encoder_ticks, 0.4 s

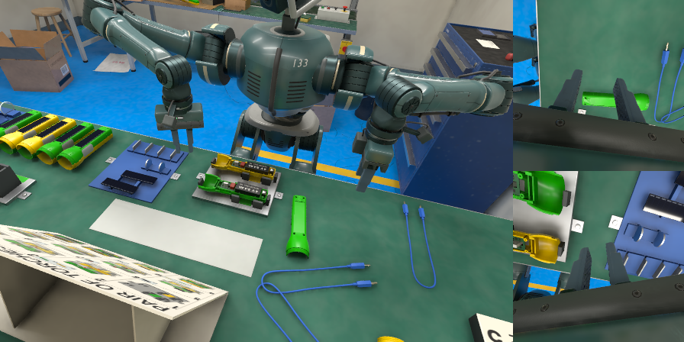R joints 127 49 -117 124 -70 79 39, 363 -186 97, 1 0 -100, 47 -88 0, 22. L joints 120 65 -103 120 -72 96 -35, 369 271 134, 0 0 -100, 100 1 0, 44. Torso joints 258. Base. Camera 894 137 571, -72 -16 -67, -27 96 6
3490,2606,714,3456,1255,2946,2491,22,3411,2792,880,3415,1226,3143,1648,44,258,0,0,2048

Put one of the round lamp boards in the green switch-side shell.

3513,2702,636,3418,1219,2962,2647,22,3412,2791,880,3414,1227,3144,1648,44,257,0,0,2048
